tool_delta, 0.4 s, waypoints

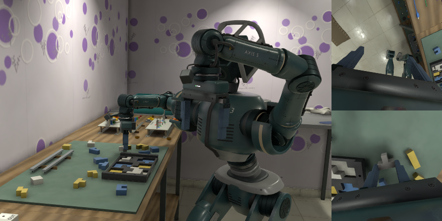R -172 450 1648, 0 100 0, -18 0 98, 40. L 97 192 878, 0 100 0, -66 0 75, 110. Base. Camera 499, 1 17 99, 100 -3 0

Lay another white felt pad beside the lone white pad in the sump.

R504486481500500545498 L500500500 B500500500
